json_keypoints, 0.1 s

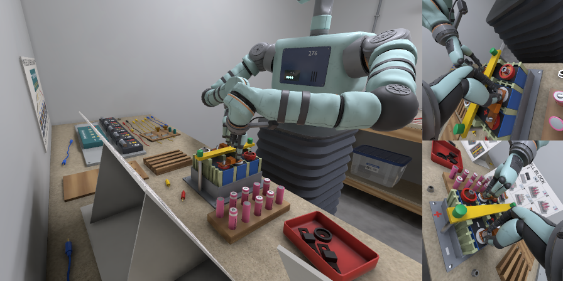R 370 -54 123, 0 0 -100, 87 49 -1, 3, tips 11 28 104, 14 50 105, 5 37 54. L 424 51 122, 0 1 -100, 55 83 0, 1, tips 13 -30 104, 15 -50 105, 6 -37 56. Base. Camera 831 476 378, -55 -76 -34, -81 58 2
{"right": {"points": [370.1, -53.4, 243.2, 359.4, -59.4, 123.2, 379.7, -48.0, 123.1], "thumb": [11.1, 27.6, 104.0], "index": [13.5, 50.0, 105.2], "middle": [5.4, 37.0, 54.5]}, "left": {"points": [424.4, 50.7, 241.6, 430.0, 60.1, 121.6, 418.4, 42.6, 121.5], "thumb": [13.1, -30.1, 103.9], "index": [14.8, -50.2, 105.5], "middle": [5.7, -37.3, 55.6]}, "base": [0.0, 0.0, 0.000]}

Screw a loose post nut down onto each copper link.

{"right": {"points": [369.9, -53.7, 242.7, 361.9, -63.8, 122.8, 376.9, -44.5, 122.6], "thumb": [11.1, 26.6, 104.0], "index": [12.5, 52.0, 105.2], "middle": [5.4, 37.0, 55.9]}, "left": {"points": [423.5, 49.5, 242.1, 432.3, 55.3, 122.1, 414.8, 45.0, 122.0], "thumb": [15.1, -41.1, 99.9], "index": [15.8, -38.2, 100.5], "middle": [5.8, -37.3, 53.6]}, "base": [0.0, 0.1, 0.000]}
